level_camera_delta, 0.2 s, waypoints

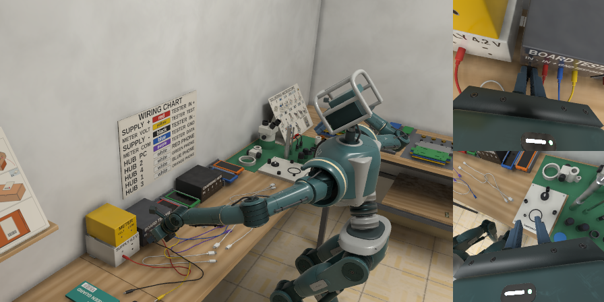R 491 828 2045, -67 74 -5, -7 1 100, 26. L -244 1047 1401, -56 75 35, 54 1 84, 9. Base. Camera 1087, 2 43 90, 100 -4 0

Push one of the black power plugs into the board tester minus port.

R500500500 L496500502500500500491 B500500500
